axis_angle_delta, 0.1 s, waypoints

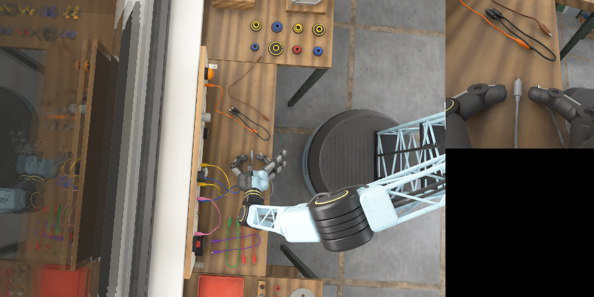R 669 18 12, -4 -78 -62, -99 -5 12, 29, tips 0 -30 157, 30 121 160, 0 22 160, -30 121 160. Base. Camera 793 118 1467, 0 -9 -100, -100 -3 1

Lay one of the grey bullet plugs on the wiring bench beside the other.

position: -0.2 0.6 3.1; rotation: 0.07 -0.19 0.98 0.4; gripper: 3.0; thumb: 0.0 0.1 0.1; index: 0.0 0.4 -0.3; middle: 0.0 0.0 0.0; ring: 0.0 0.3 -0.2
base: 0.0 0.0 0.0
